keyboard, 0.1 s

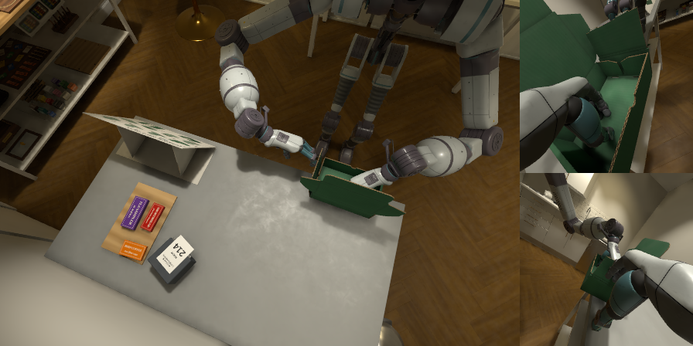R 114 945 448, 38 91 -18, 82 -42 -39, 94, tips 21 1 155, 30 114 154, 6 116 154. L 333 1021 333, 0 100 1, 92 0 39, 25, tips 21 -34 152, 29 -78 154, 6 -82 154. Base. Camera 1893, -4 93 38, 100 5 0

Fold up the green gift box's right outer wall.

R> d4 r5 s7 q1 l1 x10 thumb 0 1 0 index 0 -3 0 middle 0 -4 0 L> x1
